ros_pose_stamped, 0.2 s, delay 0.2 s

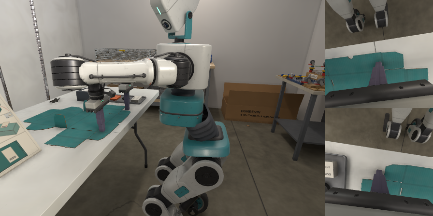R 417 -221 752, 0 0 -100, 0 100 0, 0. L 418 102 755, 1 -10 -99, 0 99 -10, 0. Base. Camera -34 842 1157, 19 -92 -33, -98 -21 2
right_pose: {position: {x: 0.4168, y: -0.2205, z: 0.7520}, orientation: {x: 0.001, y: -1.000, z: 0.001, w: 0.000}}
right_gripper: {position: 0.0000}
left_pose: {position: {x: 0.4180, y: 0.1015, z: 0.7548}, orientation: {x: 0.001, y: 0.999, z: -0.050, w: 0.003}}
left_gripper: {position: 0.0000}
base: {forward: 0.0000, left: 0.0000, turn_left: 0.000}

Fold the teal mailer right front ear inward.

right_pose: {position: {x: 0.4187, y: -0.2066, z: 0.7501}, orientation: {x: 0.001, y: -1.000, z: 0.001, w: 0.001}}
left_pose: {position: {x: 0.4181, y: 0.1014, z: 0.7449}, orientation: {x: 0.001, y: 0.999, z: -0.051, w: 0.000}}
